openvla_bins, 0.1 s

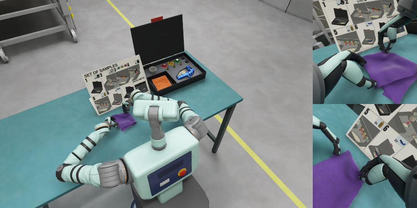R -208 56 1498, -9 81 58, -68 -47 56, 1, tips 13 33 103, 18 46 105, 3 47 104. L -270 127 1441, 46 30 84, 49 70 -52, 56, tips 13 -5 105, 18 -74 105, 4 -73 105. Base. Camera 1180, 0 -66 -75

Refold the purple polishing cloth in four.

128 128 128 128 128 128 0 128 128 128 128 128 128 128 128 128 128 129 129 128 128 128 177 128 128 128 128 128 128 128 128 128 128 128 128
